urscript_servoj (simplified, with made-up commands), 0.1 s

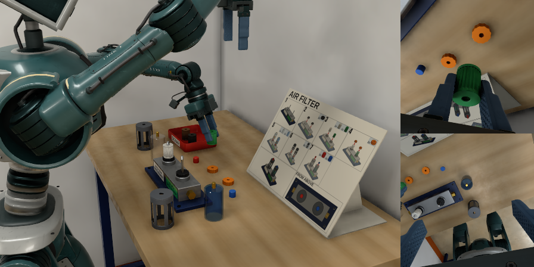R joints 124 5 -86 52 -66 115 -126, 480 -27 477, 0 0 -100, 0 -100 0, 110. L joints 73 63 -79 108 -99 65 1, 490 247 131, 29 -26 -92, 69 73 1, 30. Torso joints 453. Base. Camera 156 -1096 674, 20 91 -36, 98 -22 -1
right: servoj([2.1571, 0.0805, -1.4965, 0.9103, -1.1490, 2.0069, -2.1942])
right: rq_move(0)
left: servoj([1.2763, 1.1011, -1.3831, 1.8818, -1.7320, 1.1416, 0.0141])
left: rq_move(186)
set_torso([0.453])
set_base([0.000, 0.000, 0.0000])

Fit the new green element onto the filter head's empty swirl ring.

left: servoj([1.2864, 1.1233, -1.3634, 2.0300, -1.6712, 1.1828, -0.0704])
left: rq_move(255)
